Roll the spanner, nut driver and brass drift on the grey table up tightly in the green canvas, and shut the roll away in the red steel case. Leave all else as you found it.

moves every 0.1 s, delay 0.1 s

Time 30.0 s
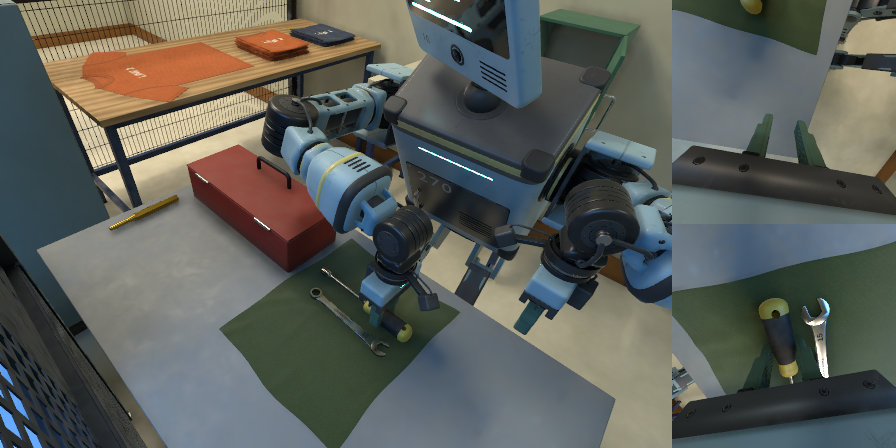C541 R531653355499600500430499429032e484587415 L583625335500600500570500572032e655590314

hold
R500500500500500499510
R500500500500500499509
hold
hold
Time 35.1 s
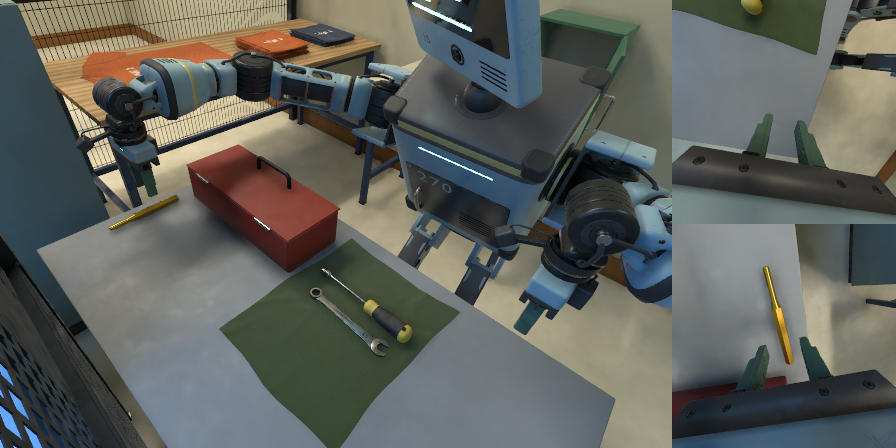C541 R398641430500600500425500566044e455589482 L583625335500600500570500572032e655590314

R502526499
R501523500
R500517500
R500510500
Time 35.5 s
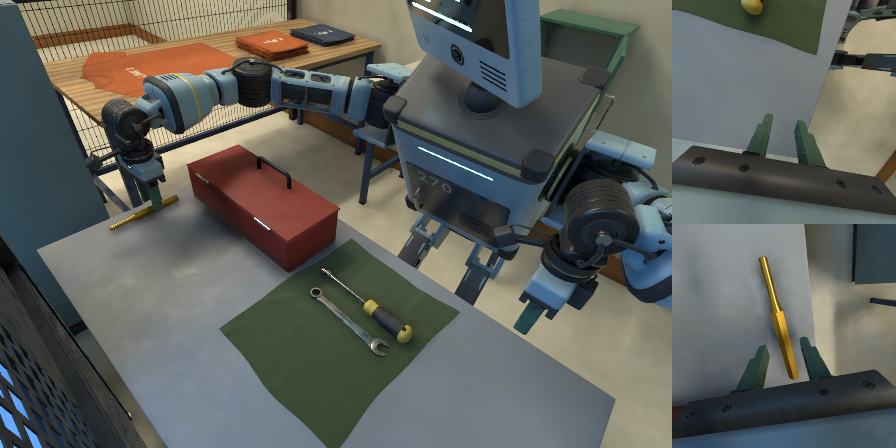C541 R399652430499600500425500566044e455593483 L583625335500600500570500572032e655590314

R500504500
R500501500
hold
R500500500500500500460
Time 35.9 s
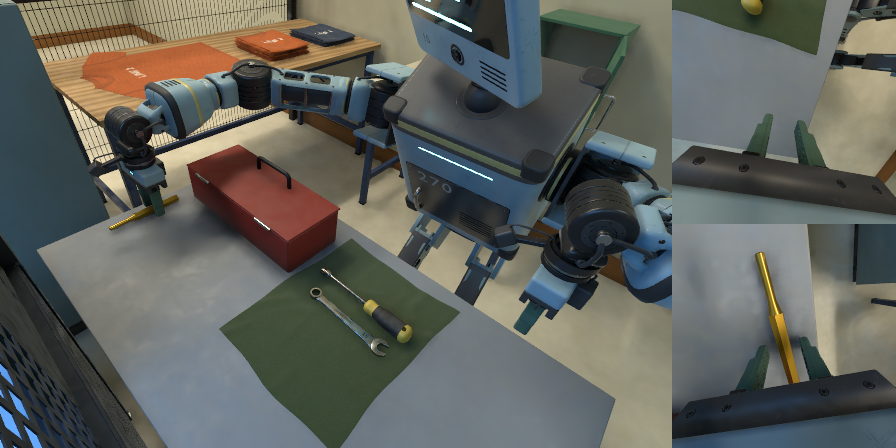C541 R399654430499600500425500566044e455594483 L583625335500600500570500572032e655590314

R500500500500500500460
R500500500500500500464
hold
hold
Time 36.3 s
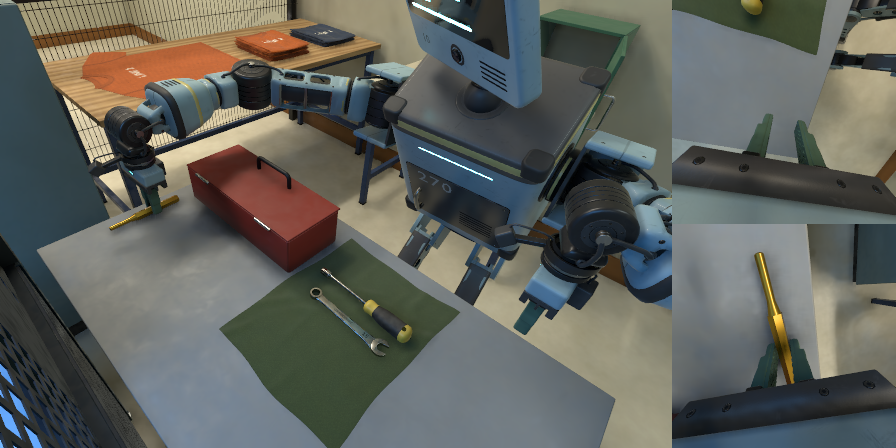C541 R399655430499600500425500566018e455594483 L583625335500600500570500572032e655590314

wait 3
R500492500
R500483500
R500469499
R500457500e502480497
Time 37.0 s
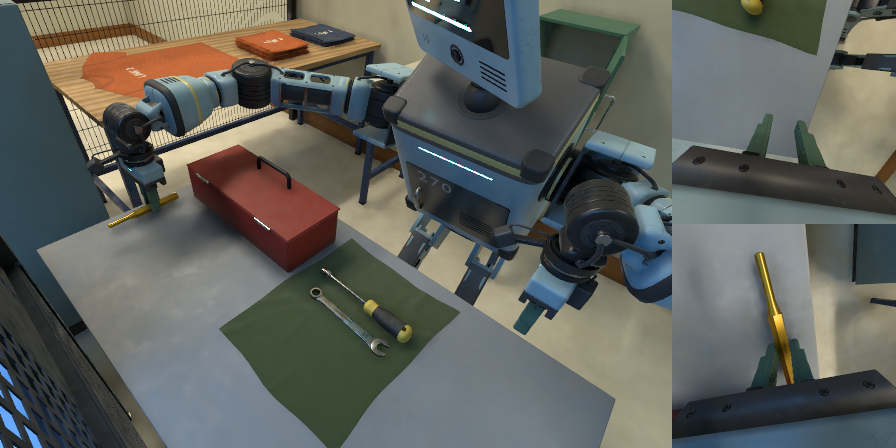C541 R398651430499600500425500566018e455593483 L583625335500600500570500572032e655590314

R500449500
R501447500
R504451498501499500500
R508456495500497500500
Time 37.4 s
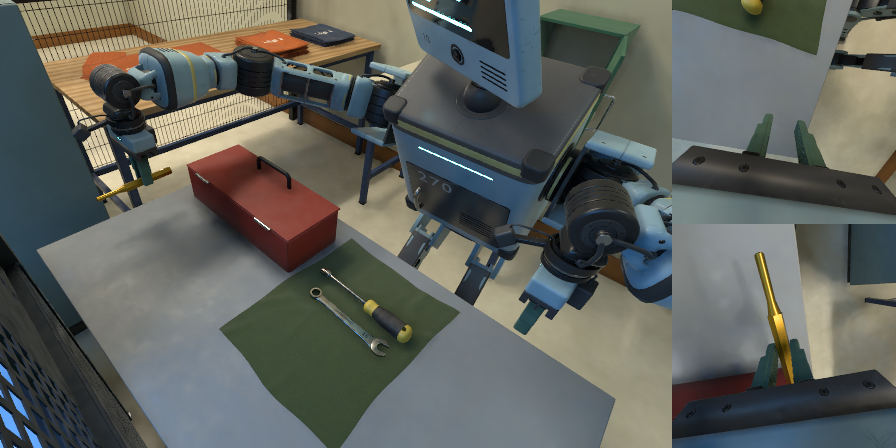C541 R399631430500600499425500566018e456584481 L583625335500600500570500572032e655590314

R517468490500494500500
R527480484500490500500
R537490478500486500500
R543497475500484500500
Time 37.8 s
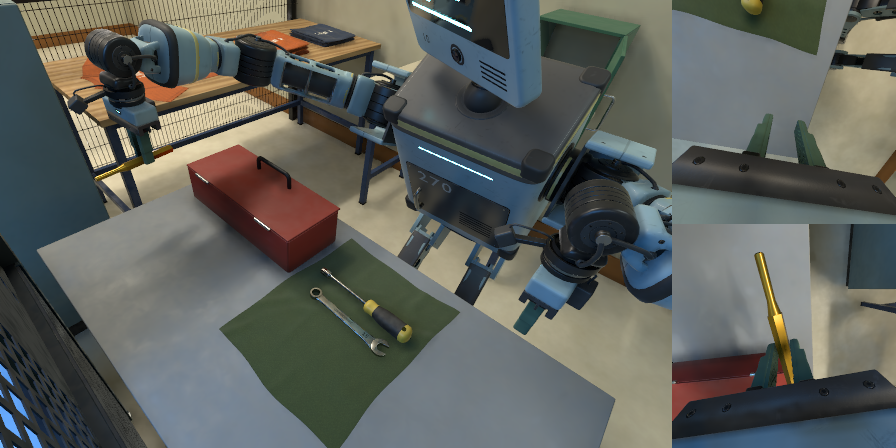C541 R406616426499600500419500559018e457579481 L583625335500600500570500572032e655590314

R545499473500482500500e501496502
R545500473500483499500e501496498
R545500473500483499500e500497493
R544500473500483499500e501496492
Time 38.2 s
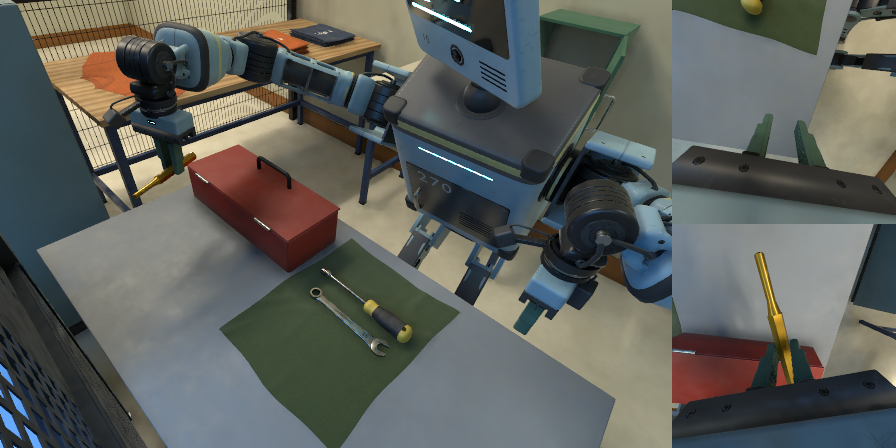C541 R426616414499600500407499536018e457578482 L583625335500600500570500572032e655590314

R545500473500483500500
R545499473500483500500
R545500473500483499500
R544500474500483499500
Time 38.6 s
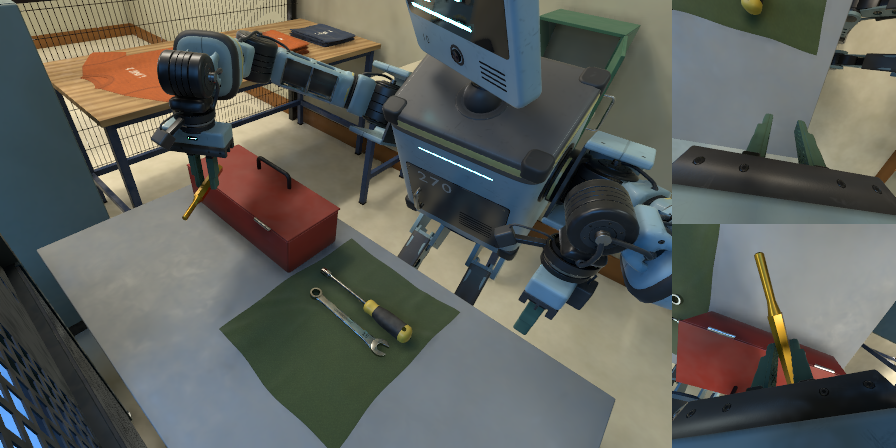C541 R446616403499600500401499511018e458576477 L583625335500600500570500572032e655590314

R544499474500482500500e503493477
R544499473500483500500e505491474
R544499473500483500500e506492472
R545500473500483499500e507494470
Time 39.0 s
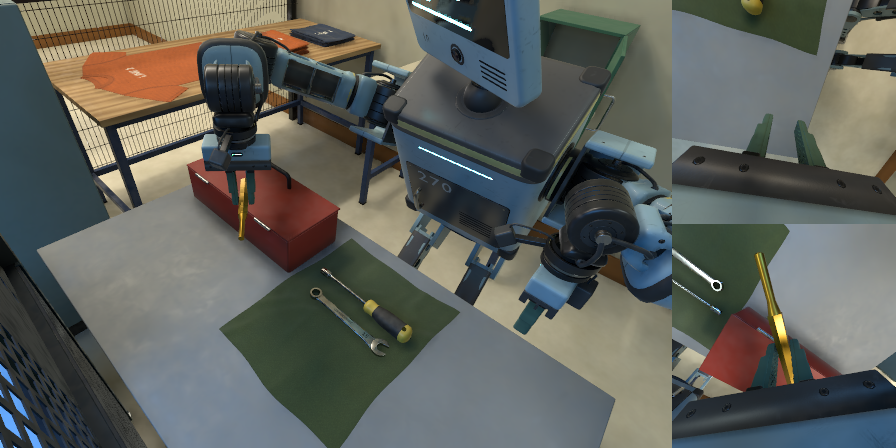C541 R465616391499600500401499484018e459573466 L583625335500600500570500572032e655590314

R545499473500483500500e509494468
R545500473500483500500e511495466
R544500474500483499500e513495466
R544499474500483499500
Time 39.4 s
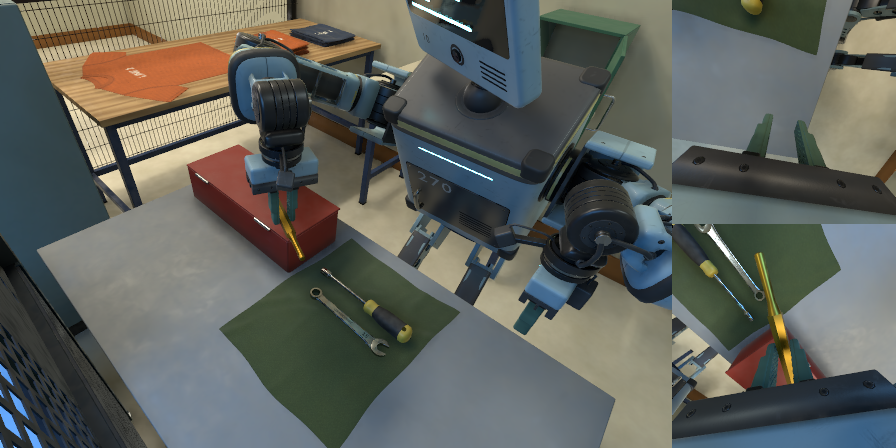C541 R485616379499600500409499459018e464570452 L583625335500600500570500572032e655590314

R544499474499483500500
R542502474499484500500
R535511479500486500500
R525521485500490500500
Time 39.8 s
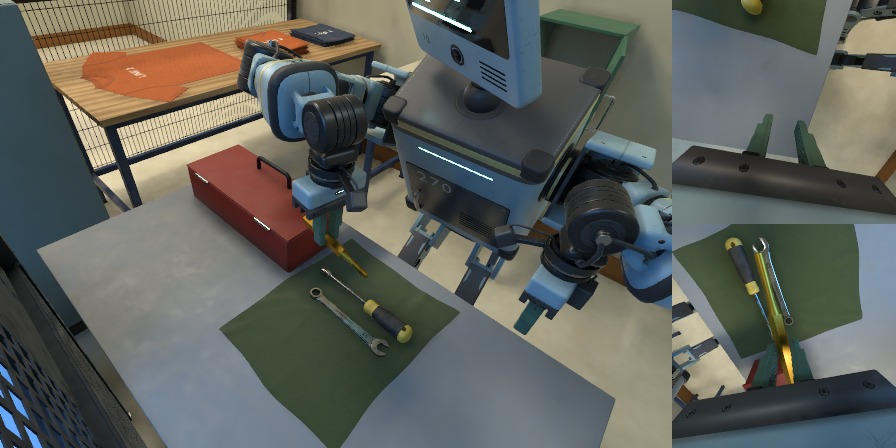C541 R505616368500600500423500437018e471570436 L583625335500600500570500572032e655590314

R514533491500495500500
R506542496500498499500e498518493
R501542500
R499534501499500500500
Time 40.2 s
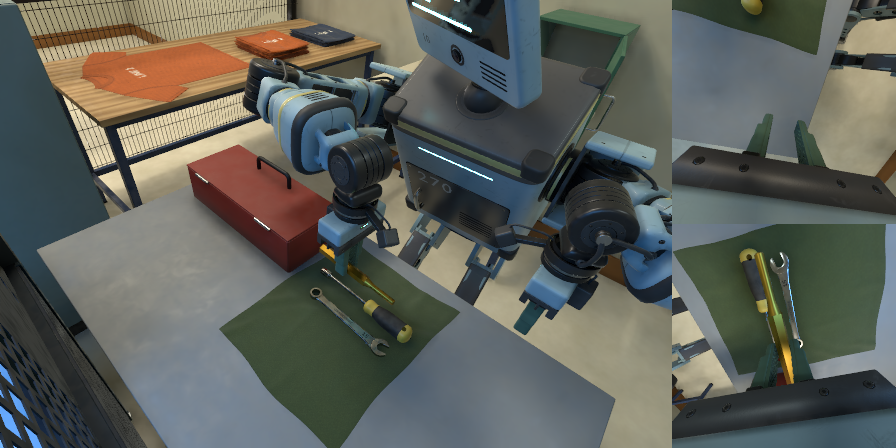C541 R513631363500600501429500429018e474576429 L583625335500600500570500572032e655590314

R500522500
R500511500
R500505500
hold
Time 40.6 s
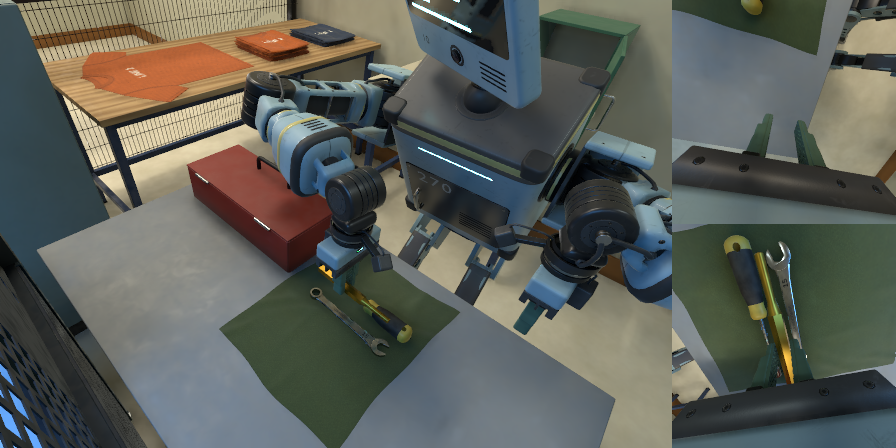C541 R512642363500600500430500429018e472581429 L583625335500600500570500572032e655590314

hold
hold
R500503500
R500507500
R501513500
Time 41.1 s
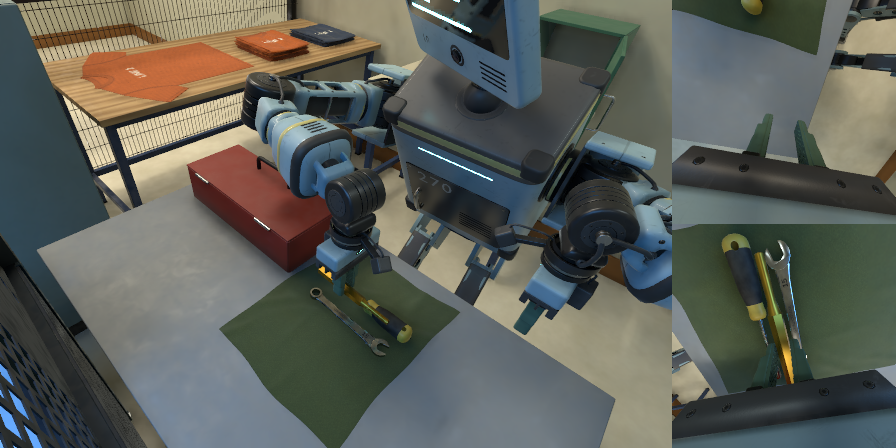C541 R512643363500600500429500429018e472582429 L583625335500600500570500572032e655590314

R501517500
R500518500
R500515500
R500511500
